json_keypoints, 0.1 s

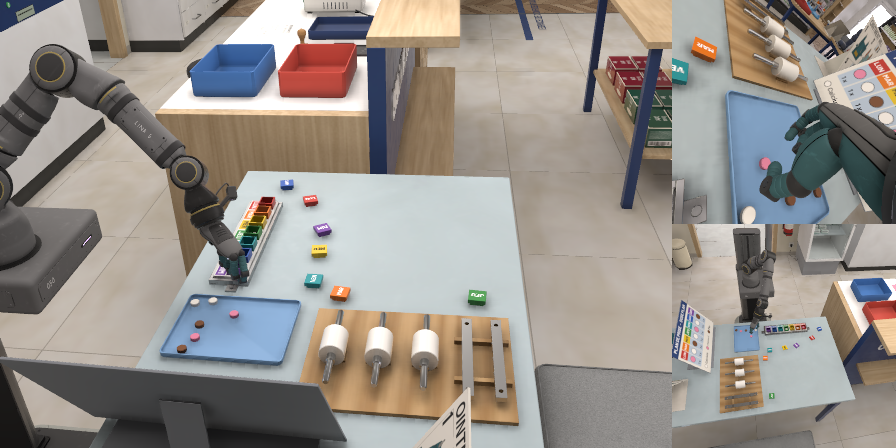R 545 -10 915, 0 0 -100, 70 -72 0, 20, tips 14 17 90, 14 62 92, 5 36 62. Base. Camera 939 -1057 1682, -15 84 -51, 99 15 -5
{"arm": {"points": [545.1, -9.9, 1035.4, 531.3, 4.4, 915.4, 559.0, -23.9, 915.4], "thumb": [13.8, 17.0, 90.2], "index": [13.5, 62.3, 91.8], "middle": [5.4, 36.2, 62.0]}, "base": [0.0, 0.0, 0.000]}

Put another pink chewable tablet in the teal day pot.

{"arm": {"points": [544.2, -38.5, 1018.5, 530.5, -23.6, 898.6, 557.6, -52.9, 898.5], "thumb": [13.4, 17.3, 91.1], "index": [13.4, 62.3, 91.7], "middle": [5.5, 36.2, 62.1]}, "base": [-0.2, -0.1, 0.000]}
